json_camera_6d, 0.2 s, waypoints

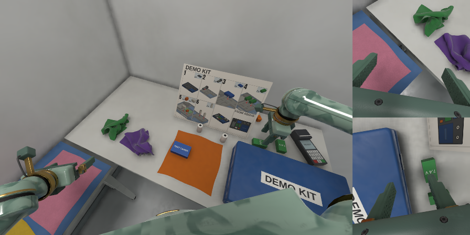R 379 79 588, 0 62 78, 32 -75 59, 55. L -355 159 476, -14 -5 99, 98 -14 13, 110. Base. Head -12 52. Camera 650, 0 -62 -78
{"right": {"position": [0.379, 0.079, 0.588], "rotation": [-0.948, -0.247, 0.201, 0.318, -0.745, 0.586], "gripper": 0.055}, "left": {"position": [-0.355, 0.159, 0.476], "rotation": [-0.134, -0.989, -0.069, 0.981, -0.142, 0.132], "gripper": 0.110}, "base": [0.000, 0.000, 0.000], "head": [-0.201, 0.900]}

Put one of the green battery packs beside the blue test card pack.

{"right": {"position": [0.415, 0.074, 0.600], "rotation": [-0.953, -0.229, 0.197, 0.301, -0.751, 0.588], "gripper": 0.052}, "left": {"position": [-0.355, 0.158, 0.476], "rotation": [-0.134, -0.989, -0.069, 0.981, -0.142, 0.132], "gripper": 0.110}, "base": [0.000, 0.000, 0.000], "head": [-0.201, 0.900]}
